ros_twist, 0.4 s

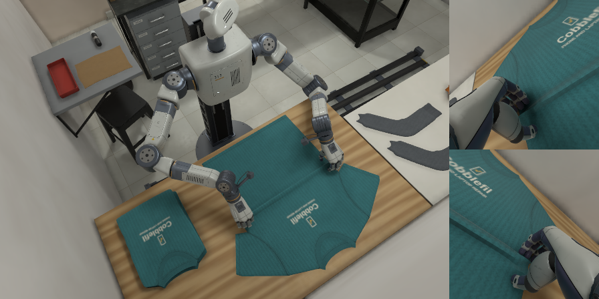R 647 -215 16, 1 0 -100, 100 6 1, 39, tips 15 11 124, 21 65 126, 4 64 125, -12 62 122, -28 68 109. L 619 227 16, 2 0 -100, -100 -6 -2, 39, tips 15 -12 124, 21 -67 126, 4 -64 125, -12 -62 122, -28 -67 109. Base. Camera 1010 -385 1322, -47 17 -87, 47 88 -9

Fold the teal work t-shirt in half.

right_twist: {linear: {x: 0.000, y: 0.000, z: 0.000}, angular: {x: 0.00, y: 0.00, z: 0.00}}
right_gripper: {position: 0.030}
right_thumb: {thumb_x: 0.000, thumb_y: 0.000, thumb_z: 0.000}
right_index: {index_x: 0.000, index_y: -0.018, index_z: -0.002}
right_middle: {middle_x: 0.000, middle_y: -0.015, middle_z: 0.000}
right_ring: {ring_x: 0.000, ring_y: -0.016, ring_z: 0.000}
right_little: {little_x: 0.001, little_y: -0.019, little_z: 0.000}
left_twist: {linear: {x: 0.000, y: 0.000, z: 0.000}, angular: {x: 0.00, y: 0.00, z: 0.00}}
left_gripper: {position: 0.031}
left_thumb: {thumb_x: 0.000, thumb_y: 0.000, thumb_z: 0.000}
left_index: {index_x: 0.000, index_y: 0.010, index_z: 0.001}
left_middle: {middle_x: 0.000, middle_y: 0.015, middle_z: 0.000}
left_ring: {ring_x: 0.000, ring_y: 0.015, ring_z: 0.000}
left_little: {little_x: 0.000, little_y: 0.017, little_z: 0.000}
cmd_vel: {linear: {x: 0.000, y: 0.000}, angular: {z: 0.000}}
